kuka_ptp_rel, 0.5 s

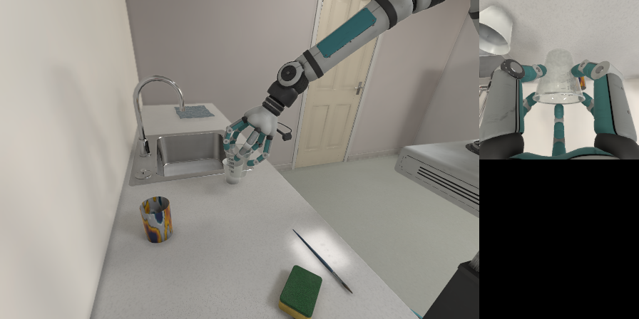R joints -63 31 99 36 21 -89, 317 634 196, 4 56 -83, -55 71 45, 70, tips 0 -45 146, 42 -13 146, 26 36 146, -24 33 146, -42 -14 147. Torso joints 801. Camera -254 794 472, 86 -24 -45, -26 -97 3

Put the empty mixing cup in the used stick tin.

PTP_REL {A1 -7.73, A2 11.26, A3 -20.03, A4 -22.20, A5 4.09, A6 31.87}
GRIP(55.7)
